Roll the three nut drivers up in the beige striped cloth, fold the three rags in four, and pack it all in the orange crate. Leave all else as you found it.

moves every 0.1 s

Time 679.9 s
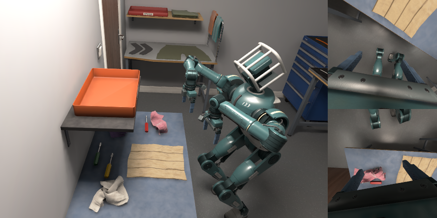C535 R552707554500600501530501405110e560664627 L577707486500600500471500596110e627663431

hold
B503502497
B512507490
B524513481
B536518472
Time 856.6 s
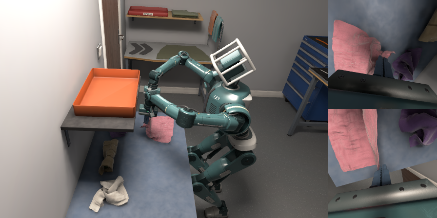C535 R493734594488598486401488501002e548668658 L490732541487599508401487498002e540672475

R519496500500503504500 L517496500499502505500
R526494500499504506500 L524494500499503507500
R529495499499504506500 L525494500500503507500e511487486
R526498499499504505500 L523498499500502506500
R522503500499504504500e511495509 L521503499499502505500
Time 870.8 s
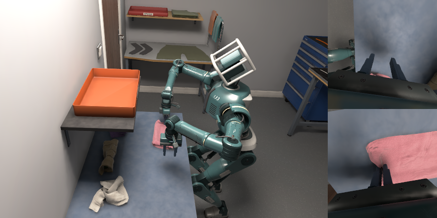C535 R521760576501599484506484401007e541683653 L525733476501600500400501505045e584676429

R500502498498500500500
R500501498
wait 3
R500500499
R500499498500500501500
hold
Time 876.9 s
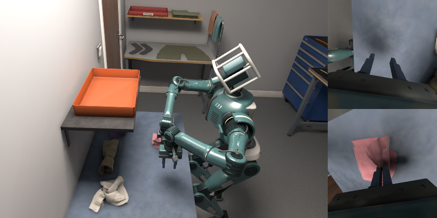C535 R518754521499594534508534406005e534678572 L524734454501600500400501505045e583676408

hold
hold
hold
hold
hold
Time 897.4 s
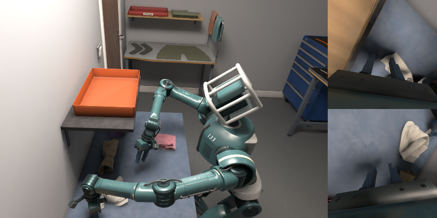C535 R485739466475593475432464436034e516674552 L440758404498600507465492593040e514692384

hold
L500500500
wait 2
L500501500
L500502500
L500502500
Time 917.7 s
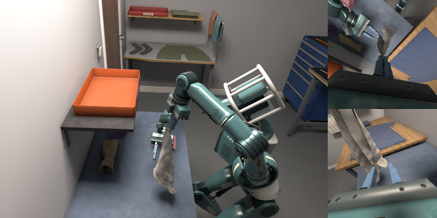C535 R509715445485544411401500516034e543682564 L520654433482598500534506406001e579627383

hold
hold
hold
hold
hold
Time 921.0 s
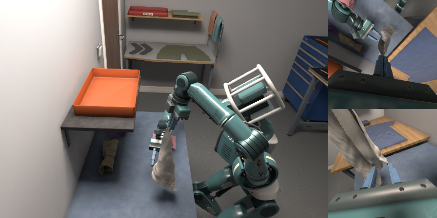C535 R507719439485544411401500516028e540683558 L520654433482598500534506406001e579627383

hold
hold
hold
hold
hold
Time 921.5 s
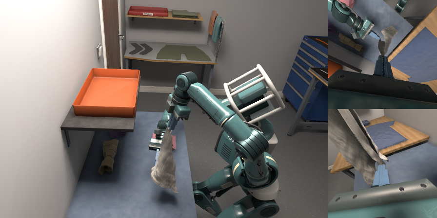C535 R507719439485544411401500516000e540683558 L520654433482598500534506406001e579627383

hold
hold
hold
hold
hold
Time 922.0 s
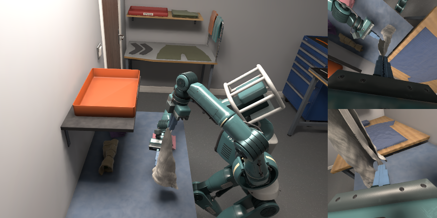C535 R507719439485544411401500516000e539683558 L520654433482598500534506406001e579627383

hold
hold
hold
hold
hold
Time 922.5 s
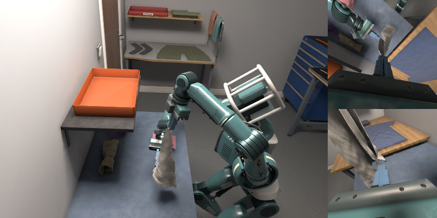C535 R507719439485544411401500516000e539683558 L520654433482598500534506406001e579627383

hold
hold
hold
hold
hold
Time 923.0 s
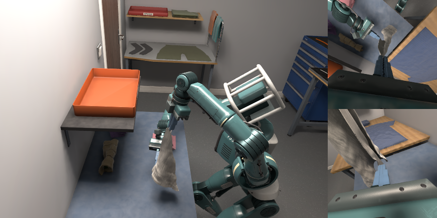C535 R507719439485544411401500516000e539683558 L520654433482598500534506406001e579627383

hold
hold
hold
hold
hold
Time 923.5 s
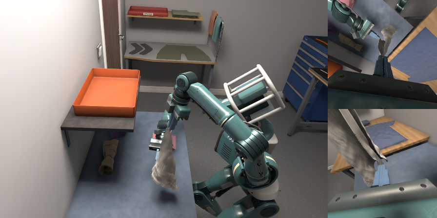C535 R507719439485544411401500516000e539683558 L520654433482598500534506406001e579627383

hold
hold
hold
hold
hold
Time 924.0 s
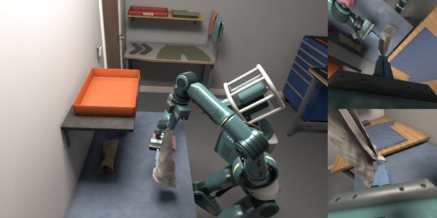C535 R507719439485544411401500516000e539683558 L520654433482598500534506406001e579627383

hold
hold
hold
hold
hold
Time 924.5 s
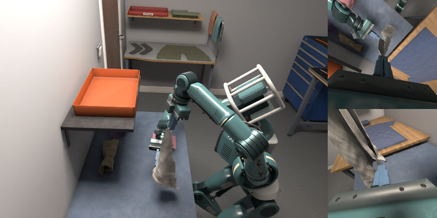C535 R507719439485544411401500516000e539683558 L520654433482598500534506406001e579627383

hold
hold
hold
hold
hold
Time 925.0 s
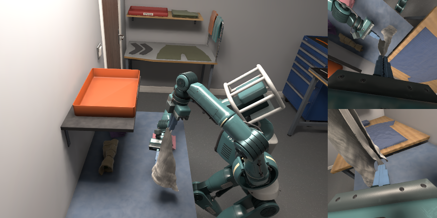C535 R507719439485544411401500516000e539683558 L520654433482598500534506406001e579627383

hold
hold
hold
hold
hold
hold
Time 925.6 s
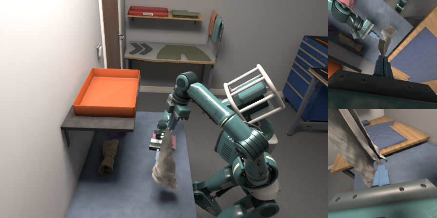C535 R507719439485544411401500516000e539683558 L520654433482598500534506406001e579627383

hold
hold
hold
hold
hold
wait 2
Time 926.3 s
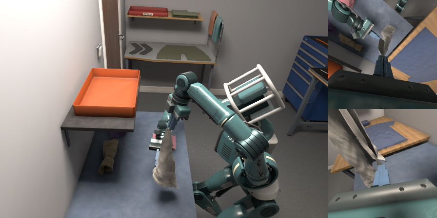C535 R507719439485544411401500516000e539683558 L520654433482598500534506406001e579627383

hold
hold
hold
hold
hold
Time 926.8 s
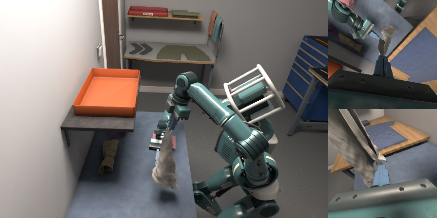C535 R507719439485544411401500516000e539683558 L520654433482598500534506406001e579627383

hold
hold
hold
hold
hold
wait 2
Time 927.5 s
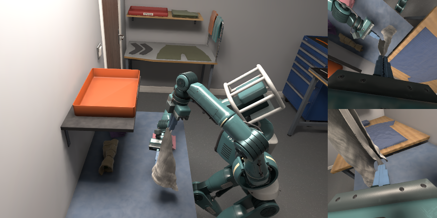C535 R507719439485544411401500516000e539683558 L520654433482598500534506406001e579627383

hold
hold
hold
hold
hold
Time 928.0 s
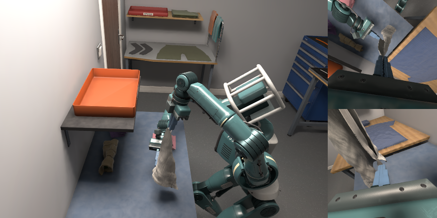C535 R507719439485544411401500516000e539683558 L520654433482598500534506406001e579627383

hold
hold
hold
hold
hold
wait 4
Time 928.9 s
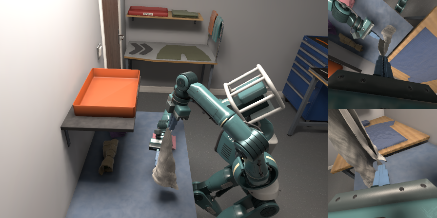C535 R507719439485544411401500516000e539683558 L520654433482598500534506406001e579627383

hold
hold
hold
hold
hold
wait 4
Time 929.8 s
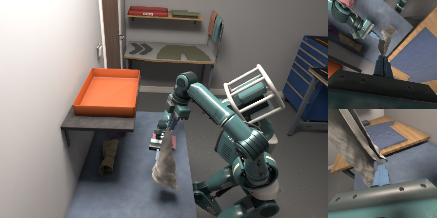C535 R507719439485544411401500516000e539683558 L520654433482598500534506406001e579627383

hold
hold
hold
hold
hold
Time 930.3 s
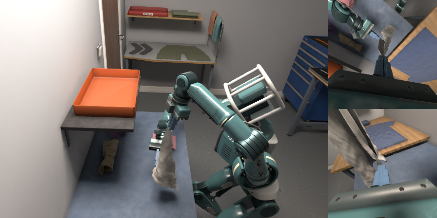C535 R507719439485544411401500516000e539683558 L520654433482598500534506406001e579627383

hold
hold
hold
hold
hold
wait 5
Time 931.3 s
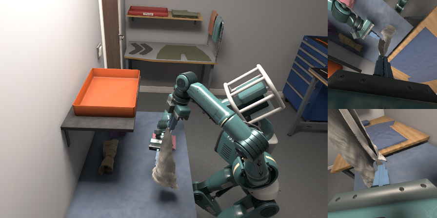C535 R507719439485544411401500516000e539683558 L520654433482598500534506406001e579627383

hold
hold
hold
hold
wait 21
R501498507 L500504500499504500500
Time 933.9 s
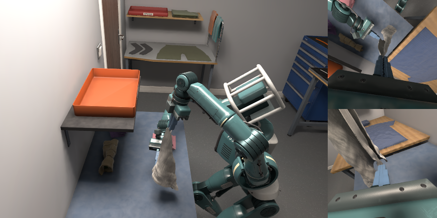C535 R507719439485544411401500516000e539683558 L520654433482598500534506406001e579627383

R501498513 L500508500499508500500
R501498515 L500510500499509499500
R501499515501500500510 L500510500498509499500
R501500515501500500508 L500509500498509500500e500501497
R501501515500500500518 L500509500498509500500
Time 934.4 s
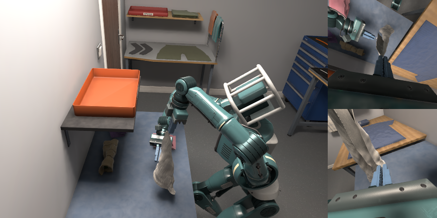C535 R508718447485544412401500517008e543684565 L520659433483598500518503402001e578629381

R502503515 L500509500499509500500
R501504515500500500522 L500509500499509500500
R500506514 L500509500498509500500
R501507513500500501515 L500509501498510500500
R501509511 L500510500498510500500
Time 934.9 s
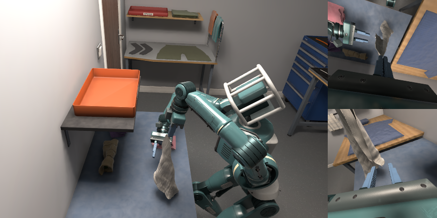C535 R509721455485544411401500517038e547688572 L520664433483598500501500400001e576631378

R500510510 L500509500499508500500
R500507506 L500505500499505500500
hold
hold
hold
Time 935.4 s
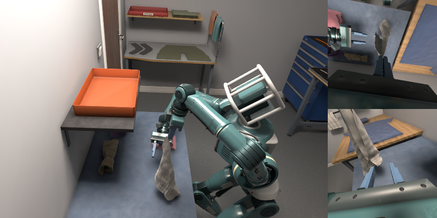C535 R509724458485544411401499517041e549691574 L520666433482598500492498400001e576632377

hold
hold
hold
hold
hold
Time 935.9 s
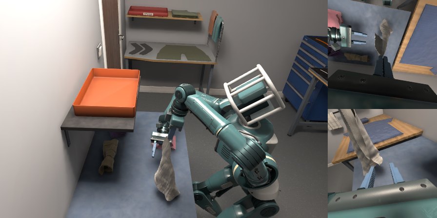C535 R509724458485544411401499517041e549691574 L520666433482598500493498400001e576632377

hold
hold
hold
hold
hold
hold
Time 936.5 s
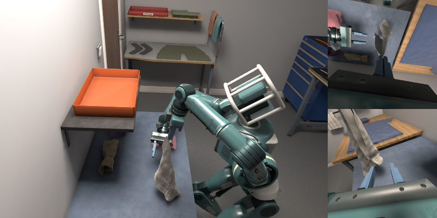C535 R509724458485544411401499517041e549691574 L520666433482598500493498400001e576632377

hold
hold
hold
hold
hold
hold
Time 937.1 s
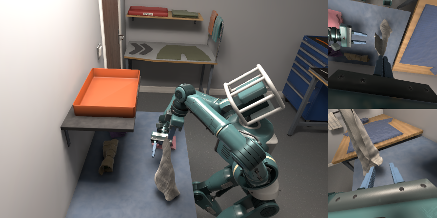C535 R509724458485544411401499517041e549691574 L520666433482598500493498400001e576632377

hold
hold
hold
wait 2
R502504499499499504500
R505507497498498509500
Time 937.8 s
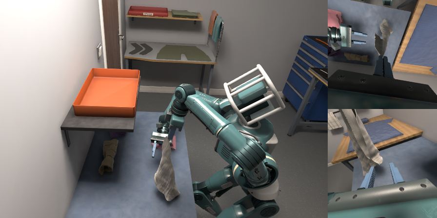C535 R509724458484543411401497516041e549692574 L520666433482598500493498400001e576632377

R506509496498498511500
R504508495498499511500
R503507494498498511500
R502506492498498511500
R501507490498498511500
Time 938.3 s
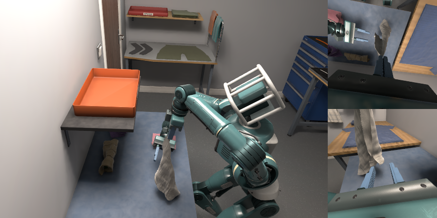C535 R511728455480536409403479513041e548693573 L520666433482598500493498400001e576632377

R500505489498499510500e491483487
R498504490498500506500e490476485
R497503490e490481484
R496503490e492488486
R497503490501500500500e493492487
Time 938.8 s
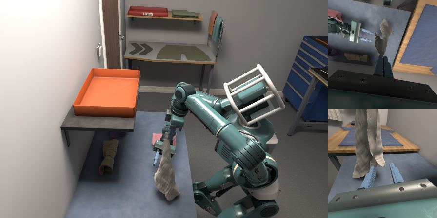C535 R510731448477531408406468513041e543685566 L520666433482598499493498400001e576632377

R497504490e493493486
R497504490
R497503490
R497503491
R499502495
